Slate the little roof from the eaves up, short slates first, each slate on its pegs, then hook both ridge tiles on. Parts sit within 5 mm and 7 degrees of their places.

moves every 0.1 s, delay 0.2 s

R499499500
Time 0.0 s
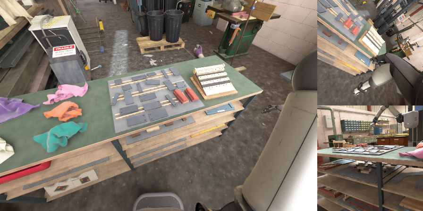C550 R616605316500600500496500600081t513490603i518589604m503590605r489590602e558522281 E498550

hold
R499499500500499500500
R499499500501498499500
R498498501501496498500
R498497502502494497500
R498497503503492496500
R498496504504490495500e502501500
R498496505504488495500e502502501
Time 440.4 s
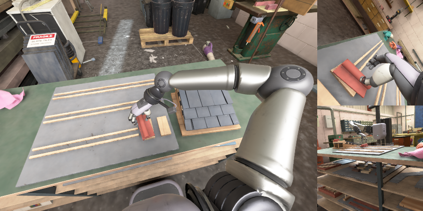C553 R482610314497600498406496465032t512517605i520561605m505561605r492534555e572548301 E486553

hold
R499499500
R500502500
R501508499
R502514499
R501517499e501509503
R500517499e499509504
R500515499e498509504
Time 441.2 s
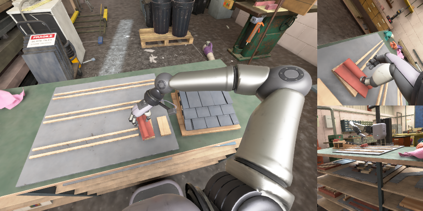C553 R482612314497600499406496465032t512517605i520561605m505561605r492534555e572548302 E486553

R500511499
R499508499
R499505499
hold
hold
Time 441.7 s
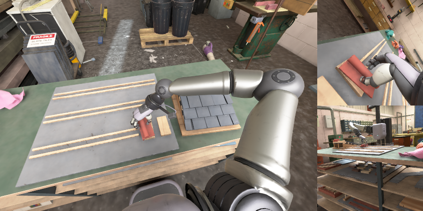C553 R483618314497600499406496465032t512517605i520561605m505561605r492534555e571551303 E486553

hold
Rt500506500i500496500m500496500
hold
Ri500496500m500496500
Rt500505499i500496500m500496500
Rt500505500i500496500m500501500
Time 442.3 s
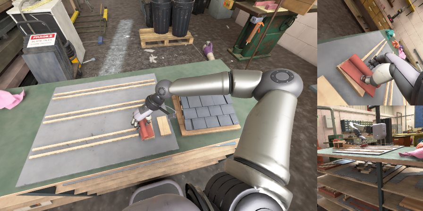C553 R483619314497600499406496465025t512521605i520558605m505558605r492534555e571551303 E486553

Ri500496500
Rt501504499i500499500m500498499
Rt502513496i499494498m500492498r500500498
Rt503521491i499489496m499488496
Rt503523491i498488496m499488496r500500497
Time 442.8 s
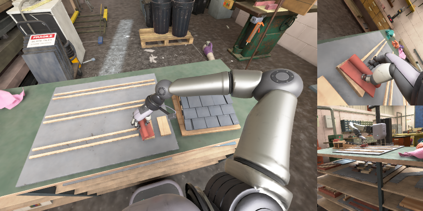C553 R483619314497600499406496465019t513525604i520556605m505557605r492534555e571552303 E486553

Rt502523491i498487496m499488496
Rr500500498
Rr500500498
Rr500500498
R499499500
R500496500i499488496r500500498
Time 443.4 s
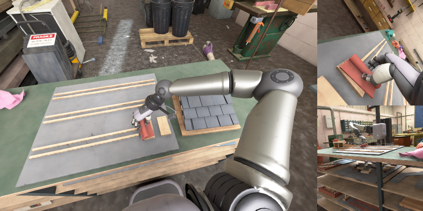C553 R483619314497600499406496465017t513525604i519555605m505555605r492534551e571552303 E486553

R501490501
R503482503500502500500
R507475506500507501500r500501498
R513471510500515501500
R519469514500522502500
R525469518500528503500
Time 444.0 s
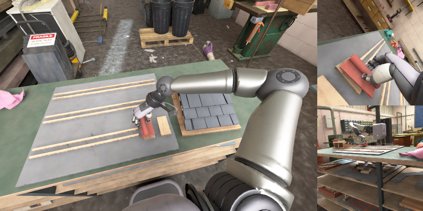C553 R484614315496600499405496468017t513525604i519555605m505555605r492534549e573550301 E486553

R530468523500532504500r500501500
R535468527500534505500
R539468530500535505500e534507465
R542469532501535504500
R544470534502535504500
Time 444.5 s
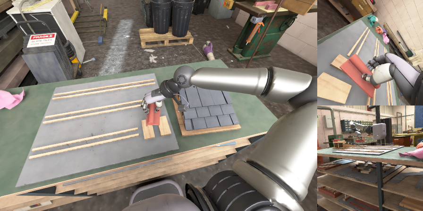C553 R495602323492600501401492506017t513525604i519555605m505555605r492535547e585547289 E486553

R545470535502535504500
R546472536502535504500e519522479
R546474536502535503500e515526486
R546477536503535502500
R544479536504536502500
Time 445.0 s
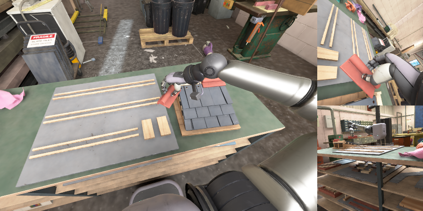C553 R513589338487599508417485553017t513525604i519555605m505555605r492536547e596552277 E486553

R541483534505538502500e504510496
R537489532505539502500e501505500
R531497529505537501500
R525505525505533501500
R517512520504526500500
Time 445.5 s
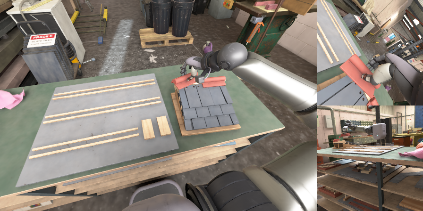C553 R531582353490598519455479587017t513525604i519555605m505555605r492536547e600559274 E486553

R509517514502517500500t501523490r500501499
R504516509501509500500
hold
hold
hold
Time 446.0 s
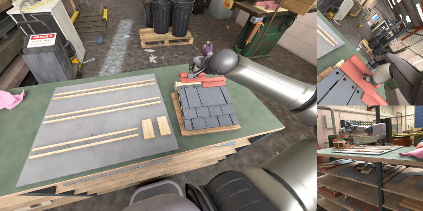C553 R539587361497597526488474596017t512526604i519555605m505555605r492536547e598558276 E486553

hold
R497500499
R497501500500499501500
R497504501
R498507502
R498512502
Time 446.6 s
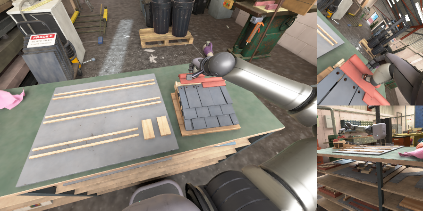C553 R539588362497597526488474596017t512526604i519555605m505555605r492536546e598558276 E486553

R498515503
R498516503
R499514503
R499511502
R499509501
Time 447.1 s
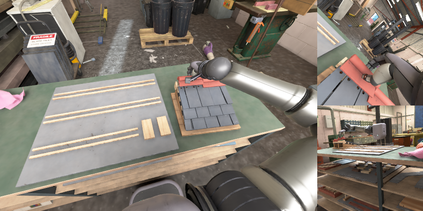C553 R538594363496597526488474596017t512526604i519555605m505555605r492536546e598559277 E486553

R499506500t502522491m500488494
R499504498
R500502497
R500502496
hold
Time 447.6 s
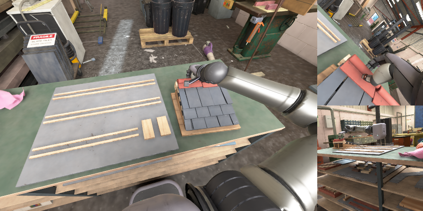C553 R538597364496597526488474596017t512525604i519554605m505555605r492536546e598559278 E486553

R499500497
hold
hold
hold
Rt502518494i499492497m500492496
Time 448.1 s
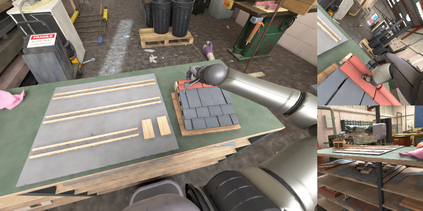C553 R538598363496597526488474596017t512525604i519554605m505554604r492536546e598560277 E486553

Rt500506498i500497499m500497499
Rt500499500i500501500m500501500
Rt500498500i500502500m500502500
Rt500497500i500503500m500503500
Rt500496500i500504500m500504500
Rt500487500i500512500m500512500r500499504
Rt501482500i500517500m500517500r500497505
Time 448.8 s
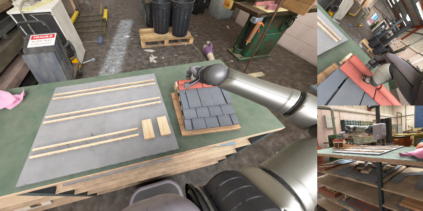C553 R538598363496597526488474596023t512522604i519557605m505557605r492536546e598560277 E486553

Ri500514500r500498506
Rt501491500m500508500r500499505
Rr500500504
hold
hold
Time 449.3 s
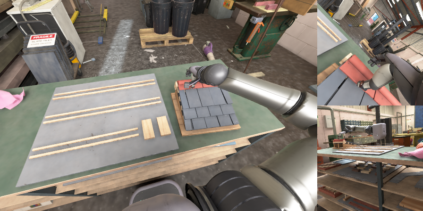C553 R538598363496597526488474596057t513505604i520574605m505574605r492534553e598560277 E486553

Rr500500501
hold
R499497499
R499493498
R499487497
R500480495
R500472493
R500465491
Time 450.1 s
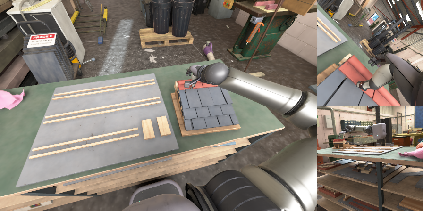C553 R538596362496597526488474596058t513504604i520574605m505575605r492534555e599560277 E486553

R500460490
R500458490
R500463491
R499471493
R499482496
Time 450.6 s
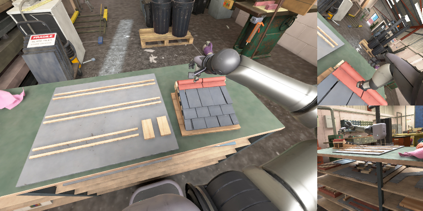C553 R539581359495596526488474596058t513504604i520574605m505575605r492534555e599557275 E486553

R499491498
hold
hold
hold
hold
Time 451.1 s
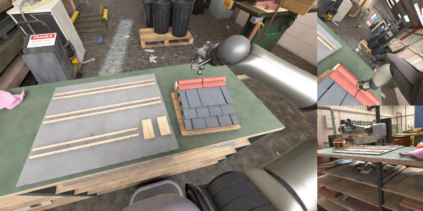C553 R539575357496597526488474596058t513504604i520574605m505575605r492534555e599556274 E486553

hold
hold
hold
hold
hold
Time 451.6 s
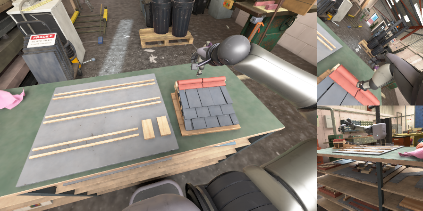C553 R539575357496597526488474596058t513504604i520574605m505575605r492534555e599556274 E486553

hold
hold
hold
hold
hold
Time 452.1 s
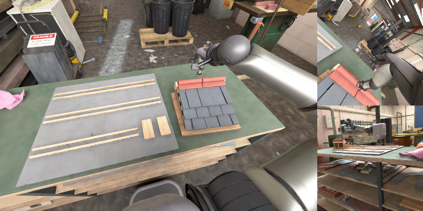C553 R539575357496597526488474596058t513504604i520574605m505575605r492534555e599556274 E486553

done
